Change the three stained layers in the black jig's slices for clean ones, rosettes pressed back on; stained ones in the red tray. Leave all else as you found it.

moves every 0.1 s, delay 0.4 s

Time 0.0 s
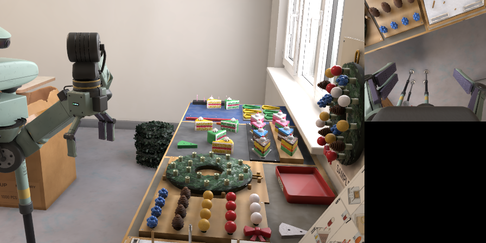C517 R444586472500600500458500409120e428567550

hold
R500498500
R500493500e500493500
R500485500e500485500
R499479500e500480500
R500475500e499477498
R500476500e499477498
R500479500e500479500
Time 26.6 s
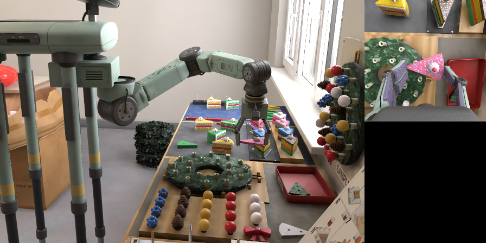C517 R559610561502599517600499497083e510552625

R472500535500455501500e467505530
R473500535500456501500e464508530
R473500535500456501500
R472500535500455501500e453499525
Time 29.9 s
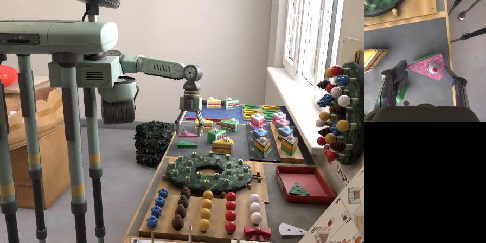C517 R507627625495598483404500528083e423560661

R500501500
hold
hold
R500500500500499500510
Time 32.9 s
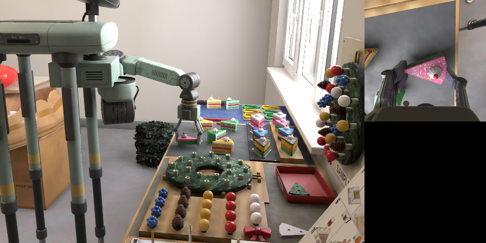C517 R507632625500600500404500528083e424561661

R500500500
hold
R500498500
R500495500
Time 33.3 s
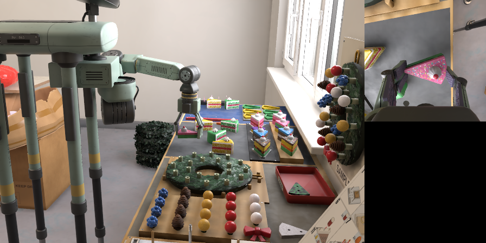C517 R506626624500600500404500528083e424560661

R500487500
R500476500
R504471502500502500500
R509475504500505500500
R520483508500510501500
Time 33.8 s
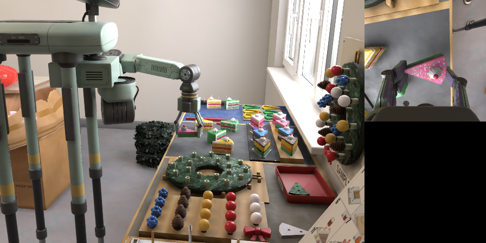C517 R506625624500600500404500528083e424560661

R533492513500516500500
R543498517500521500500
R547501519500523500500
R548501520501523499500
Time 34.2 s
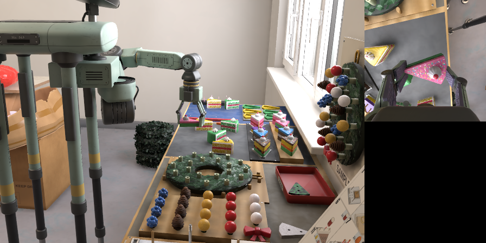C517 R509614626500600500405500533083e424556660

R548501519501523499500
R548500519501524499500
R548500519501524499500
R548500520501524499500
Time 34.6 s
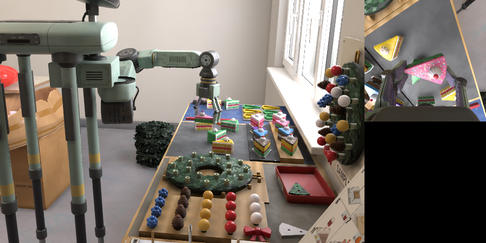C517 R528612633499600499420500560083e441558662

R549501520500524499500
R549501520500524499500
R549500520501524498500
R549500520501524498500
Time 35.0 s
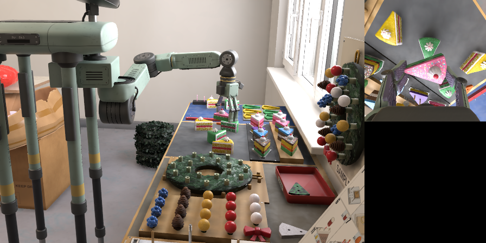C517 R548612642499600499447500585083e459562662

R548501520501523499500
R543501518501521499500
R534500514502516498500
R522503509502511498500
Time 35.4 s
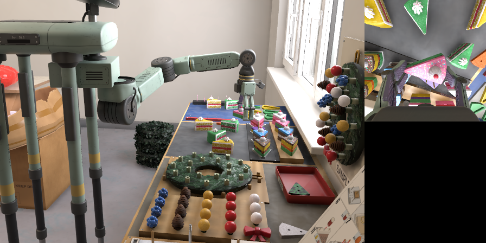C517 R569612651499600499480501598083e478566657

R511509505501506499500
R504512503
R501509501
R500505500
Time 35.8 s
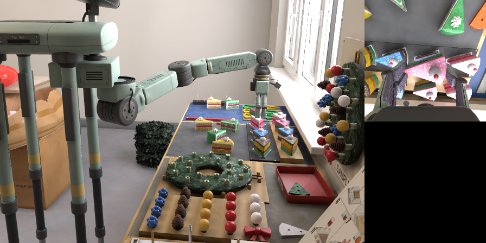C517 R586612657500600499507501600083e497568646

hold
hold
hold
R500502500
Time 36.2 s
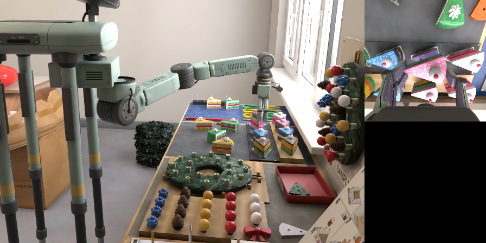C517 R588617658500600500511500599083e499570645

R500504500
R500509500
R500512500
R500513500
R500512500
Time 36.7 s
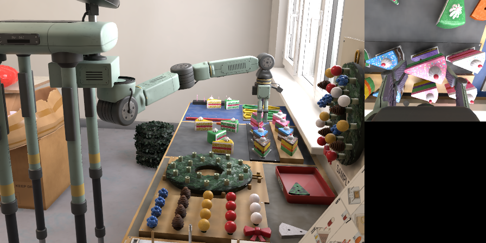C517 R588618658500600500511500599083e499571645

R500508500
R500504500
hold
hold
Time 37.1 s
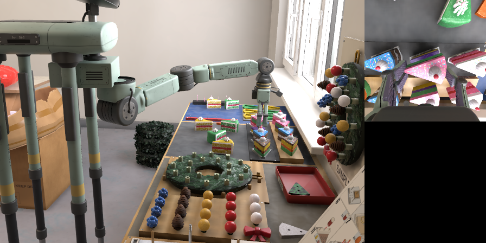C517 R588622658500600500511500599083e499573646

hold
R500502500
R500505500
R500509500
R500511500
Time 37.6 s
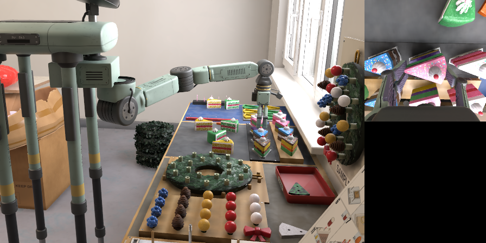C517 R588624658500600500511500599083e499574646

R500511500
R500506500
hold
hold
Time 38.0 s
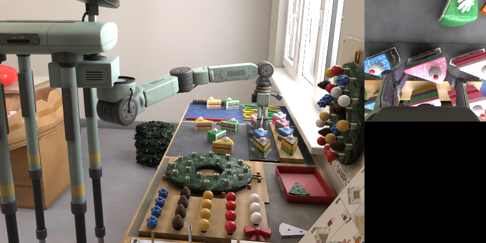C517 R588626658500600500511500599083e498575646

hold
R500500500500500500510
R500500500500500500508
hold
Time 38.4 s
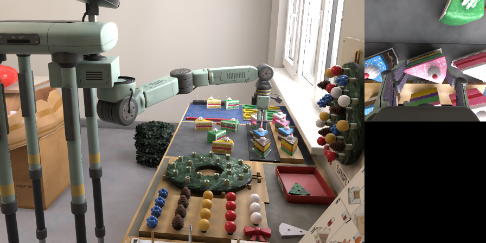C517 R588629658500600500511500599083e498576647

hold
R500497500
R500493500
R500488500
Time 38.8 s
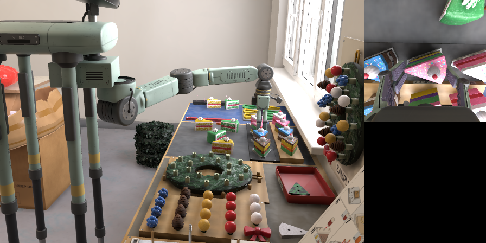C517 R588629658500600500511500599091e498576647

R500483500
R499484503500500500460
R498491508500500500460
R497497510500500500460
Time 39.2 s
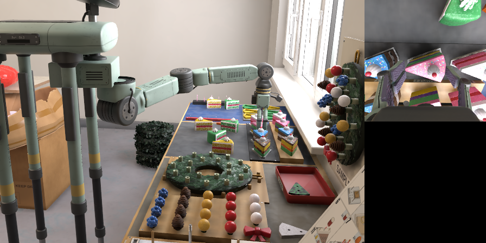C517 R588627658500600500511500599091e498575647

R498500509500500500460
R499500506500500500460
R499501502500500500464
R500501500
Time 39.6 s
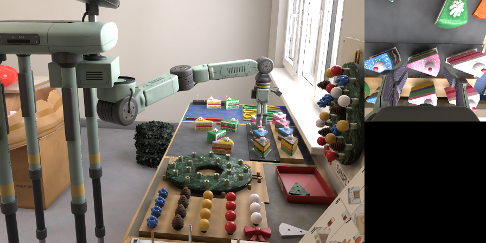C517 R587621660500600500511500599079e499573646

hold
R500500500500500501473
hold
hold
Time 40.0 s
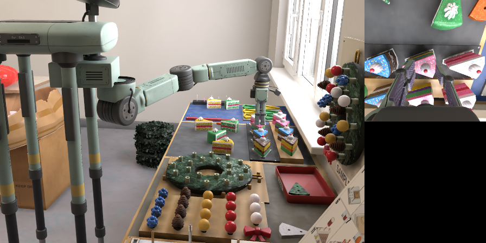C517 R586622662500600500511500599044e498573646

hold
hold
hold
R500501500
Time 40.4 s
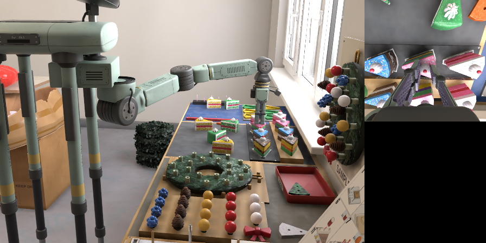C517 R587622662500600500511501599023e499573646

R500504500
R500506500
R500509500
R500510500500500500500
R500510500
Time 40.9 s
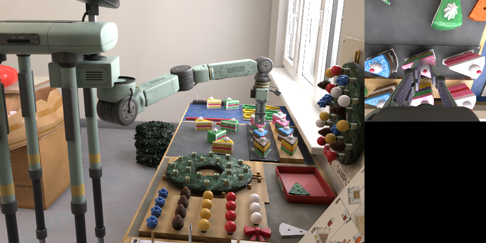C517 R587622662500600500511500599022e499573646

R500509500
R500505500
R500502500
R500498500
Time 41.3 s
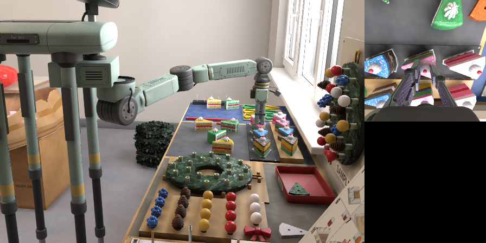C517 R587622662500600500511500599022e498573646

R500496500
hold
hold
hold
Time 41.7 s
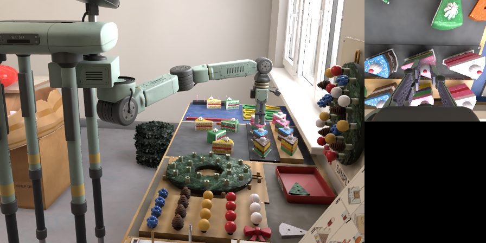C517 R587622662500600500511500599022e498573646

R500501500
R500502500
R500502500
hold
hold
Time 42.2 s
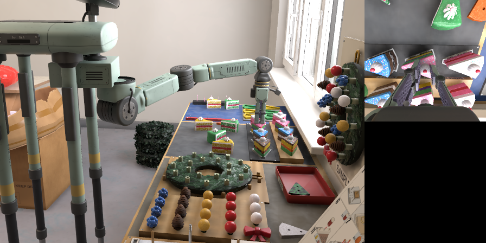C517 R587621662500600500511500599022e499572646

hold
R500501500500500500510
R500501500500500500509
hold
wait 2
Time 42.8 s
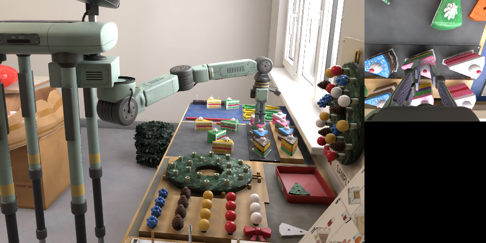C517 R587622662500600500511500599022e499573646

hold
R500496500
R500491500
R500482500
R500475498500501500503
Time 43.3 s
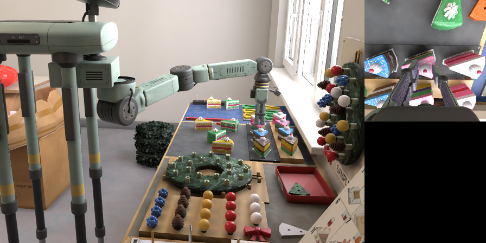C517 R587622662500600500511500599031e499573646

R499477490500507500500
R498485480500514500500
R496494467500523500500
R493498455500531500500
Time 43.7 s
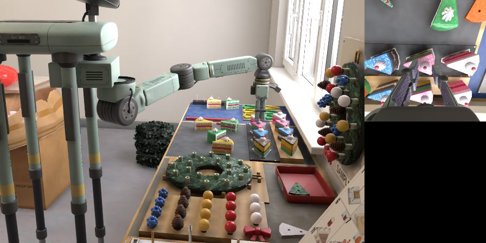C517 R587616662500600500511500599031e499571645

R492499448500536500500
R493499445500538500500
R493500446500537501500
R493501445499538501500
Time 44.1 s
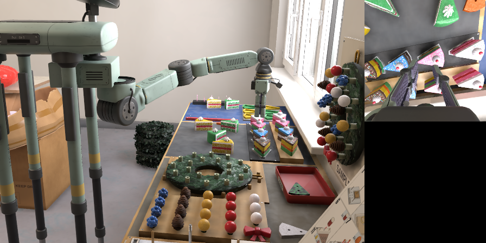C517 R585611651500600500537500593034e497567645

R493501447499537501500
R493500449499535500500
R494500457499530500500e509504494
R495500468499523501500e509505494
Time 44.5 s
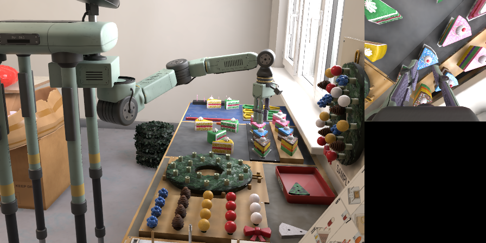C517 R582610628500600501581499559034e495566647

R497500481500513501500e506504496
R499501491500505500500e503502498
R500504498
R500507500499500500500
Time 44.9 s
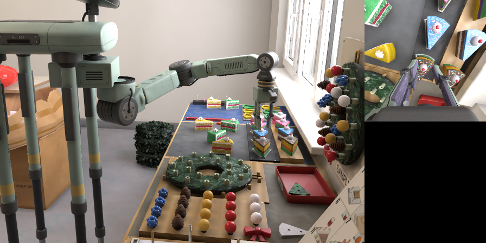C517 R580610608500600500599500513034e498567645

R500508501
R500508501
R500505500
hold
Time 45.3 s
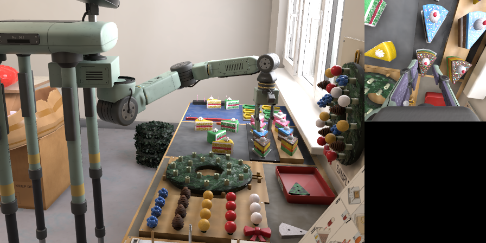C517 R579612604500600500600500505034e500569644

hold
R501503500
R501506500
R501512500
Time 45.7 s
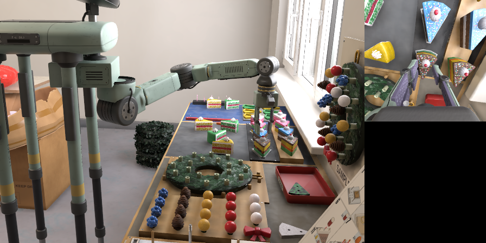C517 R579614604500600500600500505034e500570644

R500516500500500500495
R500516500
R500513500
R500508500
hold
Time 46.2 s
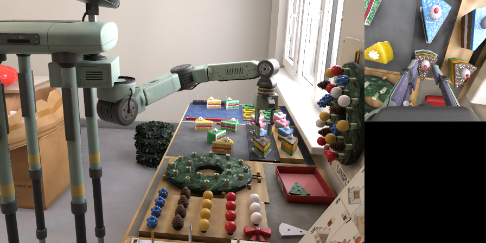C517 R579617604500600500600500505034e500572644

R500503500
R500503500500500500490
R500502500500500500490
R500502500500500500490
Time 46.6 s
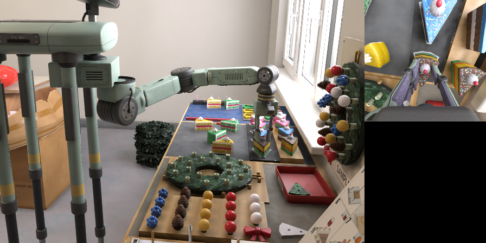C517 R579622604500600500600500505029e500574645

R500503500500500500490
R500502500500500501490
hold
R500503500501500500500
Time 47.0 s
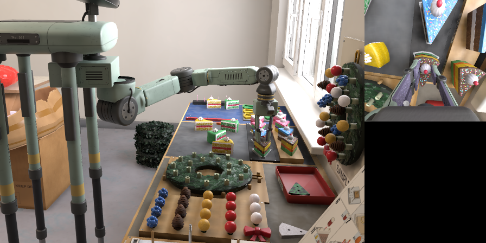C517 R579622604500600500600500505023e500574645

R500504499
R500505499502500500500
R500505499504500500500
R500506499506500501500
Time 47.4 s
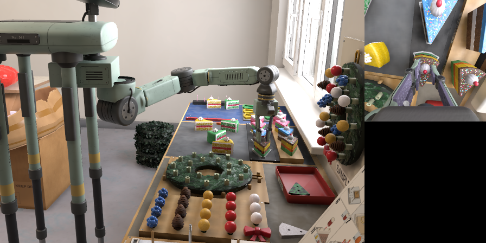C517 R579622604500600500600500505022e500574645

R500506499507500501500
R500505499507500500500
R500505499506500500500
R500506499505500501500
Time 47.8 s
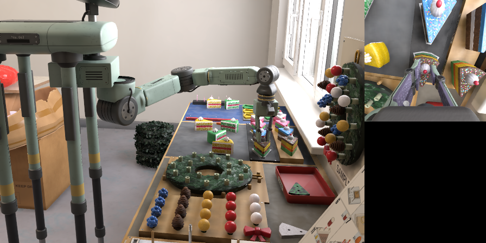C517 R579622604500600503600500505022e500574645

hold
hold
hold
R500504501499501500500
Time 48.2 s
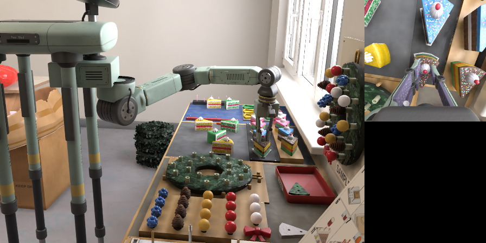C517 R579622603499599511600500505022e502571642

R500502501497501499500
R500501501495500499500
R500500502493500500500
R500500502493500500500
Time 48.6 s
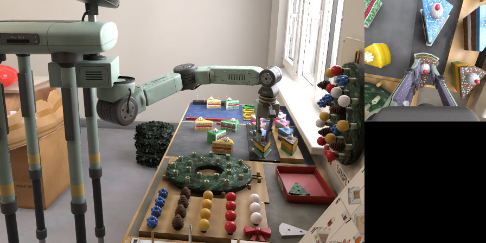C517 R579622603499599513600500505022e503570641

R500500501494500500510
R500499500496500500509
hold
R500500500
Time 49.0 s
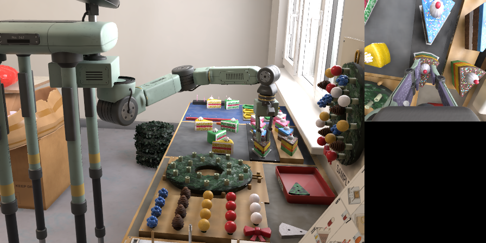C517 R579622604500600504600500505022e501572644

R500500500501500500540
R500497500501499500540
R500493499500497500540
R501494499501490500540
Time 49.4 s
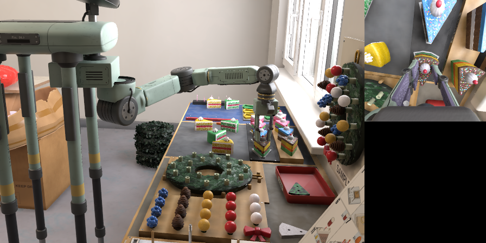C517 R579622604500600500600500505031e500574645

R501497499502482500540
R501499498503473501538
R501500497504466502500
R501501496505462502500
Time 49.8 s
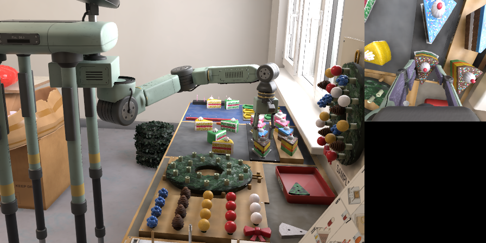C517 R579620604500600500600500509051e500573645

R501500495504462503500
R500500496504461503500
R501500496503461504500
R501500496502463504500
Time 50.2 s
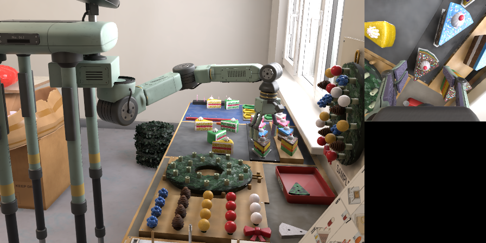C517 R580620603497600505586500550087e502570642

R501500496502467503500
R500501497502476503500
R500503498501485502500
R500510500500492501500
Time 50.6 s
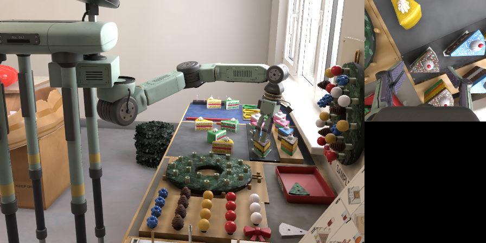C517 R580620601488599505544501590094e506568637

R500518500
R500522500
R500522500
R500516500
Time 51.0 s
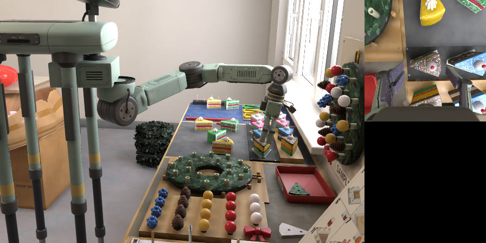C517 R580621600483598503513500599094e509567635

R500508500
R500503500
hold
hold
